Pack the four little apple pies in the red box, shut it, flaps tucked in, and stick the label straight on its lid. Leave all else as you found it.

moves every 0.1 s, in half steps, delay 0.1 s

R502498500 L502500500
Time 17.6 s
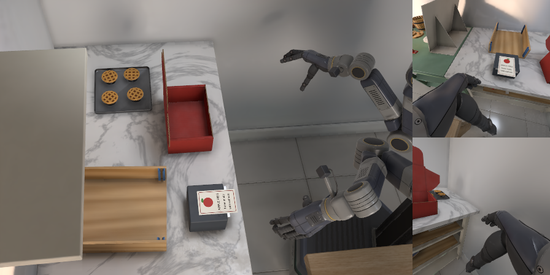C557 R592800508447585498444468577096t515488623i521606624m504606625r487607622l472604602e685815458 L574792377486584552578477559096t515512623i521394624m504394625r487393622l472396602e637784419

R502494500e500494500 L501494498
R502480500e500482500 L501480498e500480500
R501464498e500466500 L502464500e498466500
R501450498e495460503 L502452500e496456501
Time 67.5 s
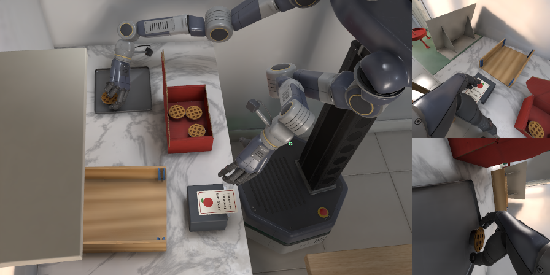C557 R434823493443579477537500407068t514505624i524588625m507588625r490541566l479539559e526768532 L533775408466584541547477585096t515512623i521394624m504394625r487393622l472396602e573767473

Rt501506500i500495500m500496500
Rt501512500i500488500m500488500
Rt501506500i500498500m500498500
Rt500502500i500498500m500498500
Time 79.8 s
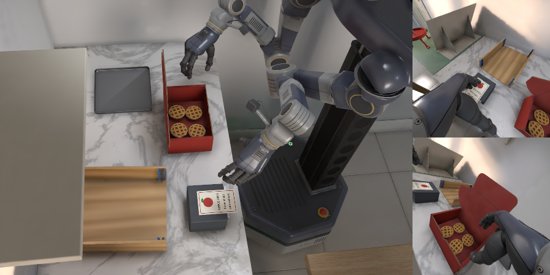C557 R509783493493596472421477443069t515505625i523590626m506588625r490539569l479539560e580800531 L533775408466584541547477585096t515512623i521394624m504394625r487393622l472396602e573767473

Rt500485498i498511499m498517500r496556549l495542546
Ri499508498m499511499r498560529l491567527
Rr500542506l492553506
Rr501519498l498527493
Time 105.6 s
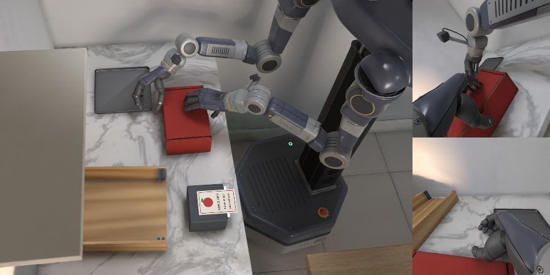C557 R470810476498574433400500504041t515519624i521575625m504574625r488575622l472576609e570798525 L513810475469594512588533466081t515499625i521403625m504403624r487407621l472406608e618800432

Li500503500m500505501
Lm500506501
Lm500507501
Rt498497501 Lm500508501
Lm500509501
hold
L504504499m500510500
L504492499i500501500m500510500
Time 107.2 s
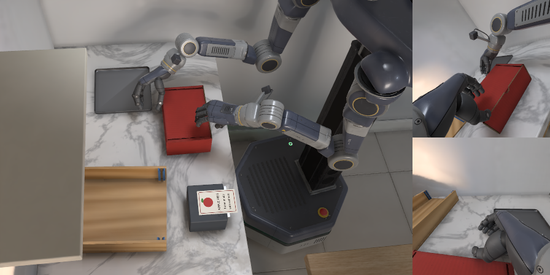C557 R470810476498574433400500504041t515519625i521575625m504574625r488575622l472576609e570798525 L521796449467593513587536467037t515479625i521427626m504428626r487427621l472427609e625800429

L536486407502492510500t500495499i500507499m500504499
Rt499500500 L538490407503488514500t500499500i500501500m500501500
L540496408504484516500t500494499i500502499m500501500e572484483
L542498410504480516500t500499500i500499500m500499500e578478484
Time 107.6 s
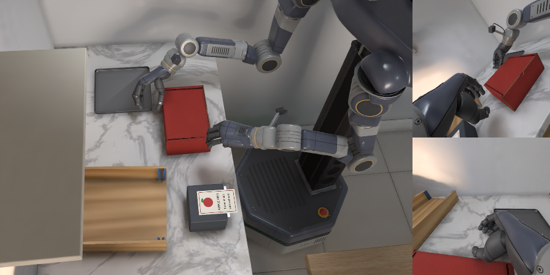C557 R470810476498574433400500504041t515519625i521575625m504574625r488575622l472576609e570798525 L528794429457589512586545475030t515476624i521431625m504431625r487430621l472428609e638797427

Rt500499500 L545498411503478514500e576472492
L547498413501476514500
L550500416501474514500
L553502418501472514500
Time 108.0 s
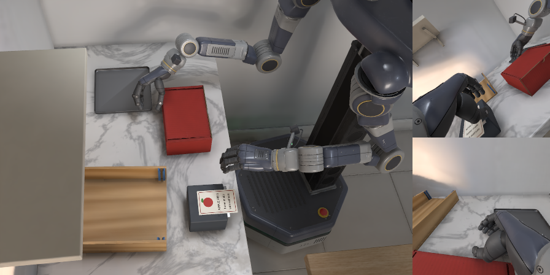C557 R470810476498574433400500504041t515519625i521575625m504574625r488575622l472576609e570798525 L539793407445583504583556494030t515475624i521431625m504430625r487430621l472428609e655790426

L553504420499470513500
L546502434498474511500
L534500451500482508500
L518500473501490504500
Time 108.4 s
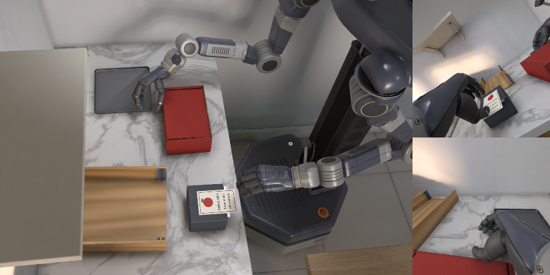C557 R470810476498574433400500504041t515519625i521575625m504574625r488575622l472576609e570798525 L547794393439579494579561507030t515475624i521431625m504430625r487430621l472428609e666783430

hold
Rt501499499
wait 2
Rt500499500
hold
Rt500499501
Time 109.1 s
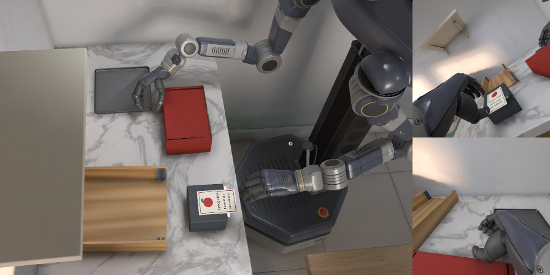C557 R470810476498574433400500504041t515519624i521575625m504574625r488575622l472576609e570798525 L547794393439579494579561508030t515475624i521431625m504430625r487430621l472428609e666782431

hold
hold
L500500502
Rt499500500
L500500502
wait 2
L499514502498500509500
L497532503498500517500
L498546499497500521500e488506538
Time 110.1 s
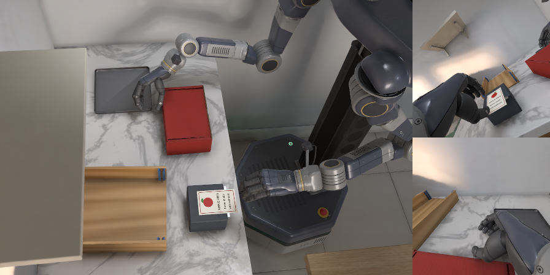C557 R470810476498574433400500504041t515519624i521575625m504574625r488575622l472576609e570798525 L546796394436576494576565507030t515475624i521431625m504430625r487430621l472428609e668781431

L497550497498500525500e459526571
L489546498496500526500
L481540498495500524500
L472528496498500517500
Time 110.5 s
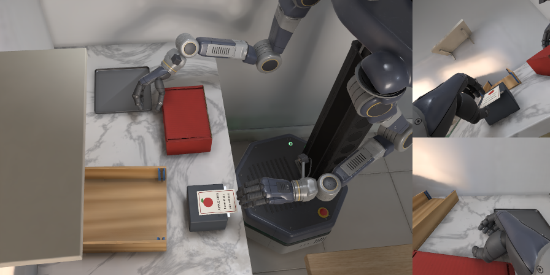C557 R470810476498574433400500504040t515519624i521575625m504574625r488575622l472576609e570798525 L544806393423563492563577507030t515475624i521431625m504430625r487430621l472428609e658787444

L466516496
L470506497
L485502499498500500500
L498498500
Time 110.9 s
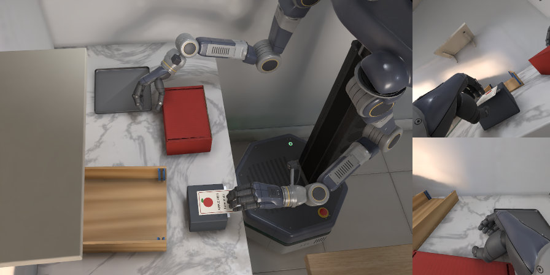C557 R470810476498574433400500504040t515519624i521575625m504574625r488575622l472576609e570798525 L537809392420559492559581506030t515475624i521431625m504430625r487430621l472428609e652791443

L502498501500500500500
Lt500496500i500504500m500504500r500505500l500505500
hold
Rt501500500 Li500504500m500504500r500505500l500505500
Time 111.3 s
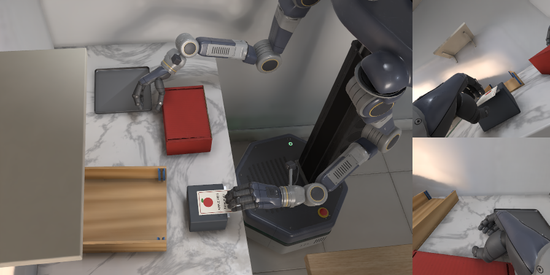C557 R470810476498574433400500504040t515519624i521575625m504574625r488575622l472576609e570798525 L537809392420559492559581506024t515473624i521434625m504433625r487434621l472432609e652791443

Lt500497500i500504500m500504500r500505500l500505500
Lt500497500i500504500m500504500r500505500l500506500
Lt500497500i500504500m500504500r500505500l500506500
Lt500497500i500504500m500504500r500505500l500506500
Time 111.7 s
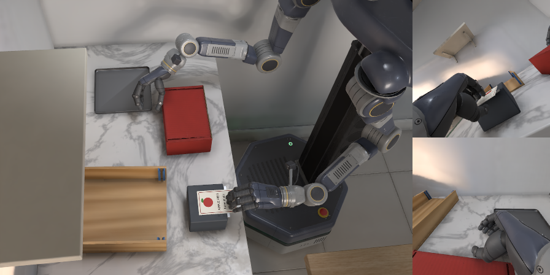C557 R470810476498574433400500504040t515519624i521575625m504574625r488575622l472576609e570798525 L537809392420559492559581506016t515469624i521439625m504438625r487440621l472438609e652791443

Lt500497500i500504500m500504500r500505500l500506500
Lt499497500i500504500m500505500r500505500l500506500
Lt499496500i500504500m500505500r500505500l501505500
Lt500496500i500505500m500505500r500505500
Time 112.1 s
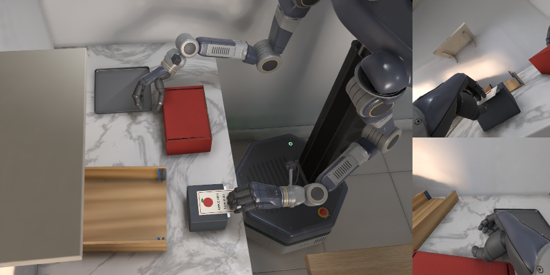C557 R470810476498574433400500504040t515519624i521575625m504574625r488575622l472576609e570798525 L537809392420559492559581506008t515466624i521443625m504443625r487446622l472446609e652791443

Lt500496500i500505500m500505500
Lt500496500m500501500
Lt500497499i500502499m500501499r500503500l500502500
Lt501492497i500504498m500502498
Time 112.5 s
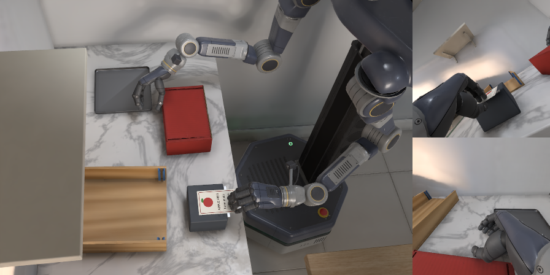C557 R470810476498574433400500504040t516519624i521575625m504574625r488575622l472576609e570798525 L537809392420559492559581506004t515465625i521446626m504445625r487449622l473448610e652790443

Rt499500500 Lr501502499
L500494500t501491498m500502500r501503499l500502500
L502480500t501493498i500504499m500502500
L502460501t501493498i499505498m500503499
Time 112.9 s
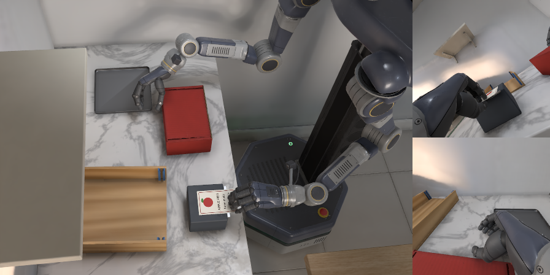C557 R470810476498574433400500504040t515519624i521575625m504574625r488575622l472576609e570798525 L537806392420559492559581506000t515461623i521447625m504447625r488451622l472450610e653790442

L502440501t501494498i499505498r501504498e519494483
L502428501t501493498i499506498m500503499r500501499e521492477
L502428501t501492498
L500434500t501491497i500507498
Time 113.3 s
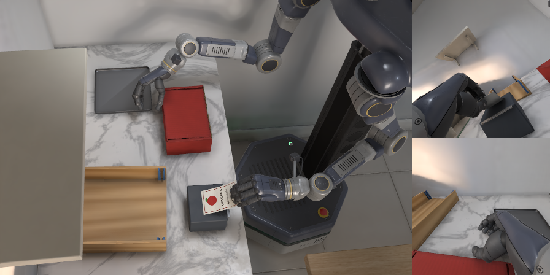C557 R470810476498574433400500504040t515519624i521575625m504574625r488575622l472576609e570798525 L537793392420559492559581506000t515460623i521448625m504448625r488452621l472450610e657789438

L500446500t501490496i500508497m501504498
L500464502l500501500
L502484501
hold
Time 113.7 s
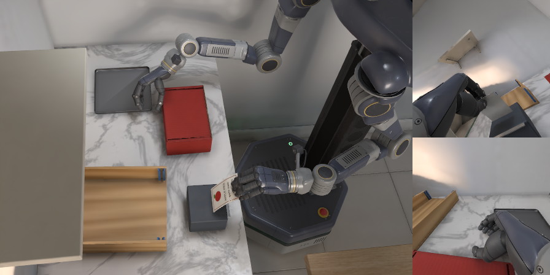C557 R470810476498574433400500504040t515519624i521575625m504574625r488575622l472576609e570798525 L537785392420559492559581506000t515459623i521449625m504448625r488452621l472451610e657789436

L502498501
hold
L500496508500502498500
L499490521496506493500
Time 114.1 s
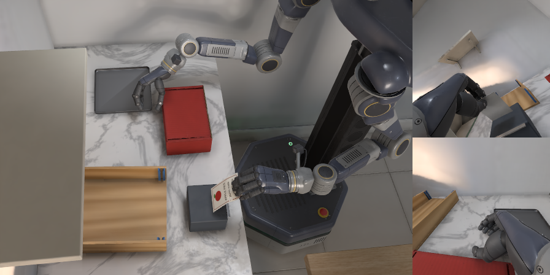C557 R470810476498574433400500504040t515519624i521575625m504574625r488575622l472576609e570798525 L537785393420560492559580506000t515460623i521449625m504448625r488452621l472451610e658789436

L499482537494512485500
L498474552493518479500
L494472561493520477500
L488474564494516477500
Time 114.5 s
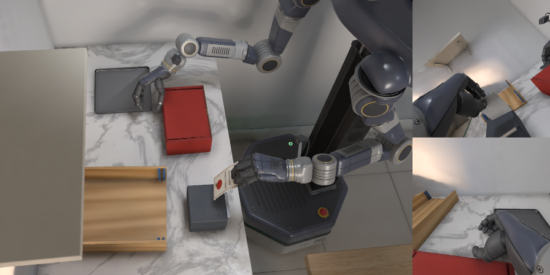C557 R470810476498574433400500504040t515520624i521575625m504574625r488575622l472576609e570798525 L536780403428570498570571494000t515460623i521449625m504448625r488452621l472451609e657789430

L482480564499512480500
L472482566504506483500
L465486568509500486500
L457488570512496491500
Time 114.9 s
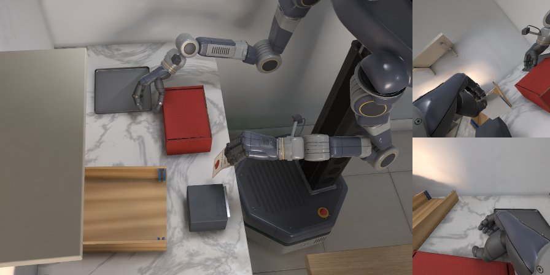C557 R470810476498574433400500504040t515520624i521575625m504574625r488575622l472576609e570798525 L531777418439579503578561492000t515460623i521449625m504448625r488452621l472451609e645795429

R501490504 L451494571517492492500
R498474511 L445496573519490495500
R499464515 L441498571520486497500
R504464516 L441500571518484500500t501490497m500505497
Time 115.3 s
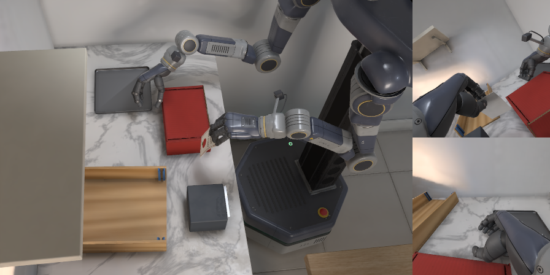C557 R469806477497574433400500504040t515520624i521575625m504574625r488575622l472576609e568797525 L519776434442581509581558506000t515460623i521449625m504448625r488452621l472451609e631799429

R512470518 L445502571517484502500
R523480519 L451504569512486505500
R533488519 L458504565508488508500
R538494520 L466506564503490512500
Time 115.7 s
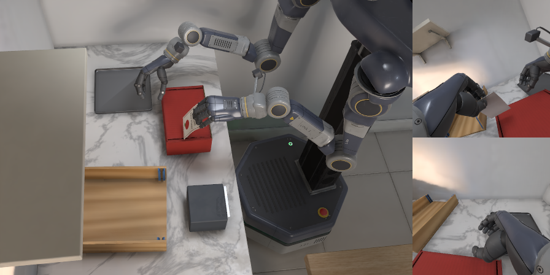C557 R474801481497574433400500504040t515520624i521575625m504574625r488575622l472576609e571798526 L507777449438578511578559519000t515460623i521449625m504448624r488452621l472451609e620800430

R540496521 L473510560495490514500
R540496521500500500500 L482514556488492517500
R532496515 L490516552482494521500
R518498506 L497518550479496523500
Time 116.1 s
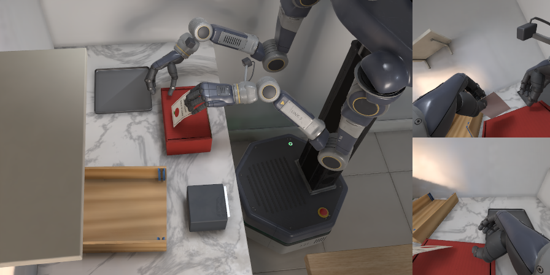C557 R481801485497574433400500504040t515520624i521575625m504574625r488575622l472576609e578799528 L503780462429570501569570519000t515460623i521449625m504448624r488452621l472451609e618800430

L500516545478496522500
L500514537481498517500
L500508525487498513500
R502498500
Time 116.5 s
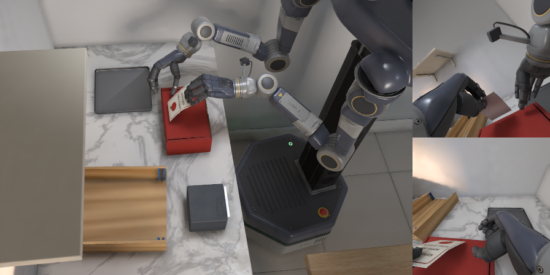C557 R482801486497574433400500504040t515520624i521575625m504574625r488575622l472576609e578799528 L502783470420559491558581509000t515460623i521449625m504448624r488452621l472451609e617800430

L502498501
hold
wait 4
L503498497
hold
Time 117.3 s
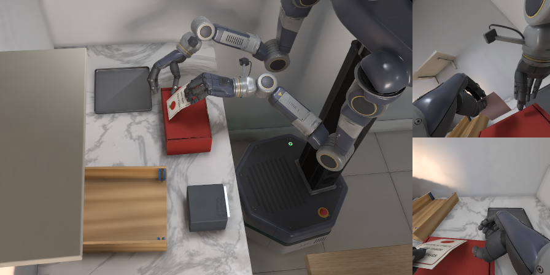C557 R482801486497574433400500504040t515520624i521575625m504574625r488575622l472576609e578799528 L502783470420559491558581510000t515460623i521449625m504448624r488452621l472451609e617800430

hold
L502500500
hold
L502502500
L504514499500502500500
L504528501500504500500
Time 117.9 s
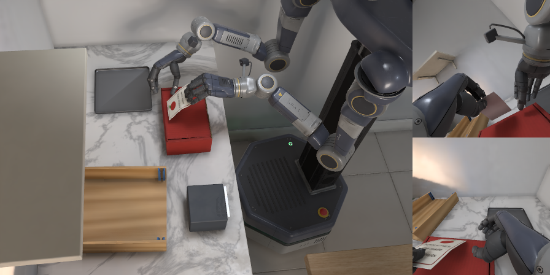C557 R482801486497574433400500504040t515520624i521575625m504574625r488575622l472576609e578799528 L502783470420559491558581509000t515460623i521449625m504448624r488452621l472451609e618800430

L511534502500504500500
L517534502
L523532503500500498500
L525534502
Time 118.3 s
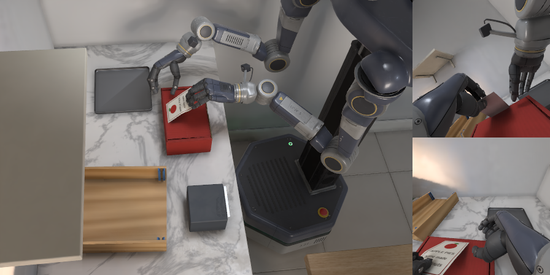C557 R482801486497574433400500504040t515520624i521575625m504574625r488575622l472576609e578799528 L505791470420559492559580508000t515460623i521449625m504448624r488452621l472451609e622800427

L523534503501500496500
L519534504502500491500
L511532502501500487500
L502528500501500487500
